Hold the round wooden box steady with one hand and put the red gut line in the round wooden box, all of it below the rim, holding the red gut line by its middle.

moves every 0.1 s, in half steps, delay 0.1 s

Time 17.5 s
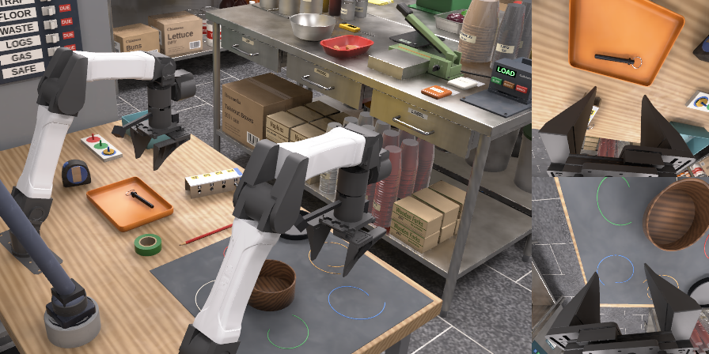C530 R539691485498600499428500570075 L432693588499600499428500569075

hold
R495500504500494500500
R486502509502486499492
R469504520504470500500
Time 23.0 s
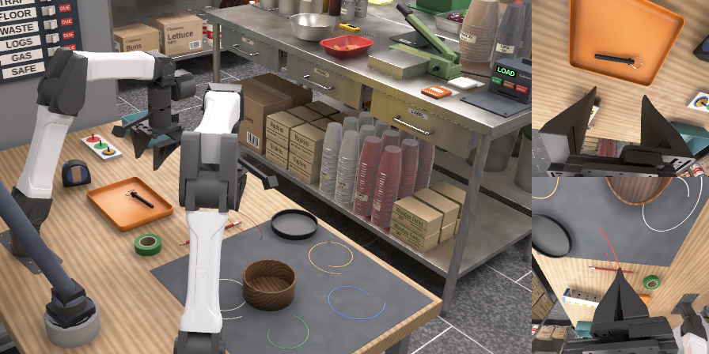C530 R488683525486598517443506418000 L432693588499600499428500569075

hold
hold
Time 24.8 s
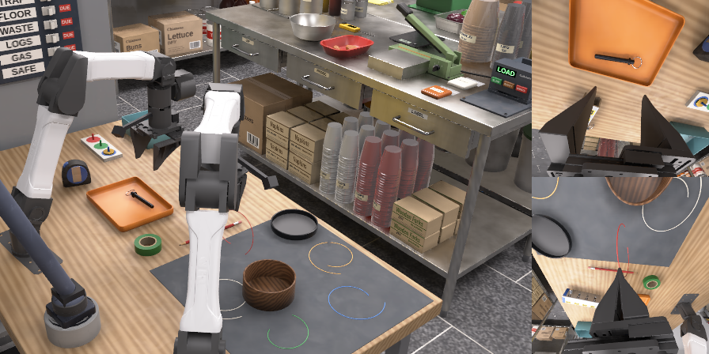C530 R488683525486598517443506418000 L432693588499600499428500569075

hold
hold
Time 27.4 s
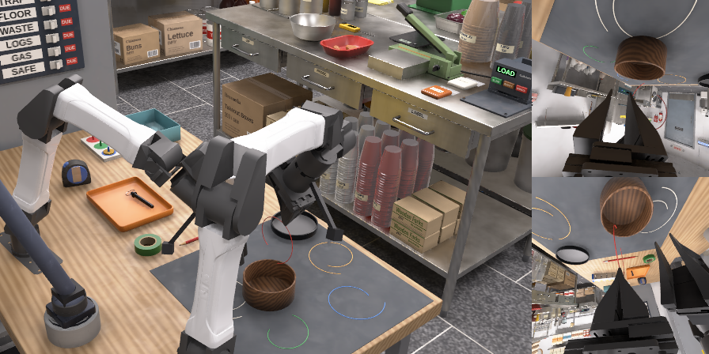C530 R516674501459579545427501432000 L499690486575563480520507598026

L541520478
L520510486500506496497
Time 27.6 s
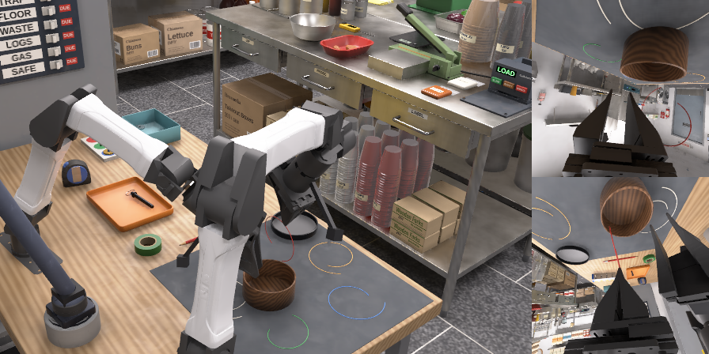C530 R516674501459579545427501432000 L506693482577560478525504597026

hold
L503500492
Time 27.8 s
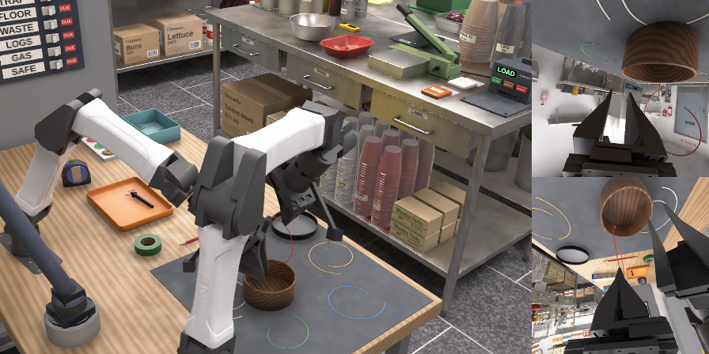C530 R516674501459579545427501432000 L508694481578559477526504597026

hold
hold
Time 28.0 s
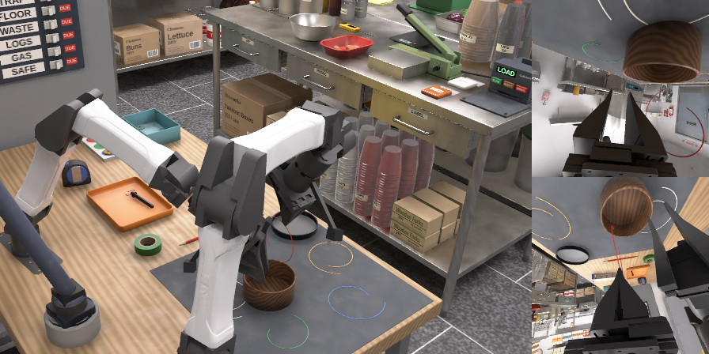C530 R516674501459579545427501432000 L508694481578558476526504596026

hold
hold
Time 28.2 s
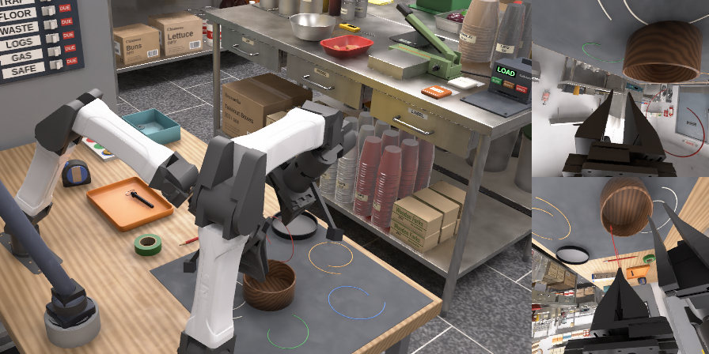C530 R516674501459579545427501432000 L508694481578559476527504596023

hold
hold
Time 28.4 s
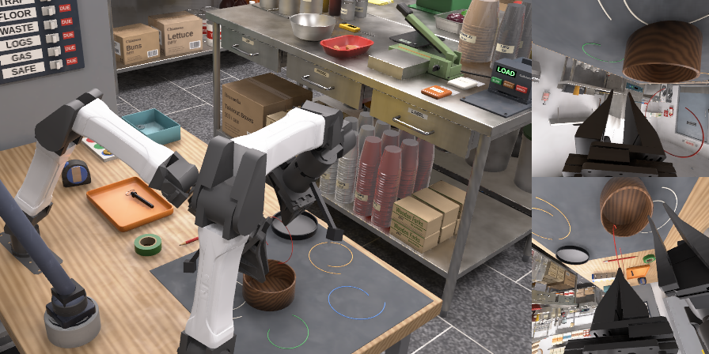C530 R516674501459579545427501432000 L508694481578559476527504596023

hold
L505504496
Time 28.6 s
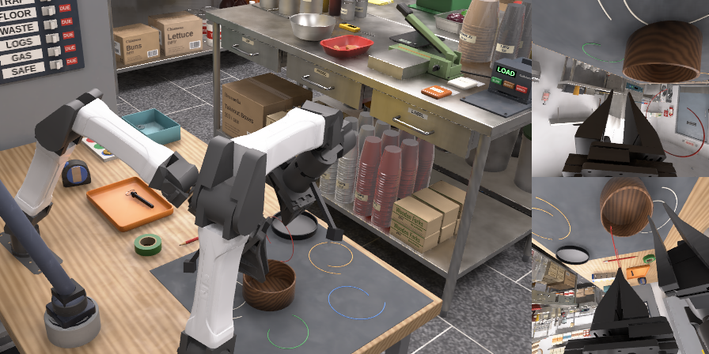C530 R516674501459579545427501432000 L508694481578559476527504596023

L505518496496502501500
L505534496493504503500
